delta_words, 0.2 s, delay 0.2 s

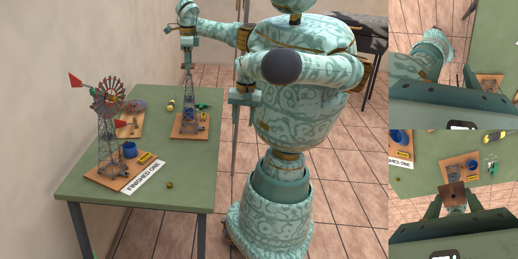R -23 402 1201, 1 100 0, 7 0 100, 55. L 179 538 962, 0 100 -2, -96 0 28, 50. Base. Camera 729, 0 51 86, 100 0 0

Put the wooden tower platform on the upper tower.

R right 1 down 6 close 10 L right 0 B500500500
